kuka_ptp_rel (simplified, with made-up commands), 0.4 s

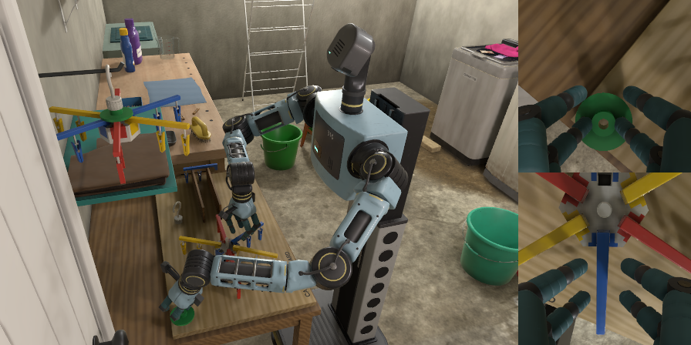R joints 66 16 -82 102 68 -97 141, 385 10 904, 0 -2 -100, 53 -85 1, 30, tips 19 -23 130, 19 23 131, -19 23 131, -19 -23 131. L joints 49 34 -47 69 -115 71 -121, 615 211 858, 26 -32 -91, -77 -63 0, 33, tips 19 25 131, 19 -24 131, -19 -20 133, -19 18 133. Torso joints 721. Base. Camera 612 944 1750, -24 -80 -54, -96 28 1

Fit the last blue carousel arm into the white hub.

R: PTP_REL {A1 1.72, A2 17.78, A3 1.20, A4 11.57, A5 3.42, A6 1.92, A7 -33.86}
R: GRIP(35.8)
R: SET_thumb({thumb_x 0.0, thumb_y 0.7, thumb_z 1.1})
R: SET_ring({ring_x 0.0, ring_y 0.6, ring_z 1.0})
L: PTP_REL {A1 -0.01, A2 0.02, A3 0.00, A4 0.05, A5 0.00, A6 0.01, A7 0.03}
